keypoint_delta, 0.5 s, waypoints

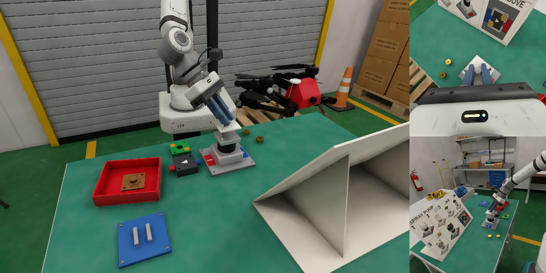R 50 311 548, 58 76 -30, -45 -1 -89, 16. Camera 445, -1 55 83, 100 3 0

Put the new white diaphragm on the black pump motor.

R500512500497501493504501507
